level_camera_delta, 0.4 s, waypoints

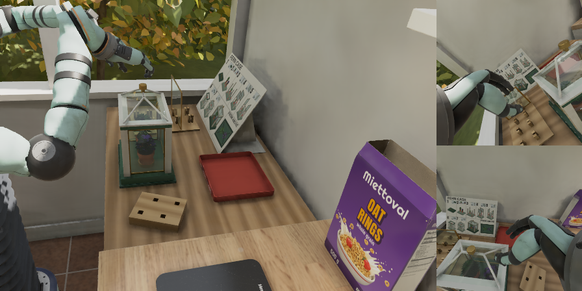R -192 329 867, -2 77 64, 100 3 -1, 45, tips 13 10 104, 18 68 105, 4 68 105. L -309 401 1130, 33 94 -6, -91 30 -29, 34, tips 13 -16 105, 18 -62 105, 3 -63 105. Base. Camera 712, 5 53 85, 100 -9 0

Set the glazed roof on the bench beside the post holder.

R495530560494500507501t500500500i500500500m500500500 L486506510503505530499t499499499i500500500m500500500 B500499500
